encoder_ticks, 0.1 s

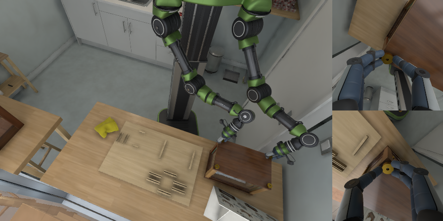R joints -45 38 64 -41 -108 -87, 549 146 1068, 0 0 -100, -50 86 0, 18, tips 0 -19 144, 12 16 146, -12 15 146. L joints 25 42 58 40 -110 81, 654 418 1068, 0 1 -100, 10 -99 -1, 18, tips 0 19 144, 12 -16 146, -12 -17 146. Torso joints 786. Base. Camera 973 -274 2038, -55 7 -83, 3 100 6
1538,2484,2776,1580,814,1061,18,0,-19,144,12,16,146,-12,15,146,2334,2523,2707,2500,801,2971,18,0,19,144,12,-16,146,-12,-17,146,786,0,0,2048

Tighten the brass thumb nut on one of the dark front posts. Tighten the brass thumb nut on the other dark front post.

1538,2480,2783,1578,821,1046,22,0,-21,144,12,19,146,-12,18,146,2336,2524,2708,2507,804,2981,23,0,21,144,12,-20,146,-12,-20,146,786,0,0,2048
